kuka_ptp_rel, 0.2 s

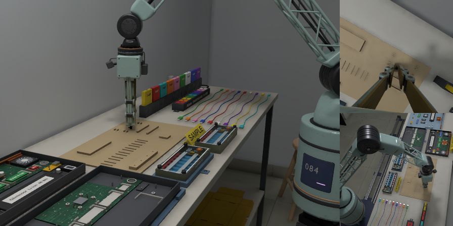R joints 39 37 103 0 40 2, 622 -485 867, 0 0 -100, -66 -75 0, 17. Torso joints 15. Base. Camera 1403 696 1299, -61 -74 -28, -78 63 2

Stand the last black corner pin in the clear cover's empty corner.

PTP_REL {A1 0.00, A2 0.46, A3 0.31, A4 -0.01, A5 -0.80, A6 0.94}
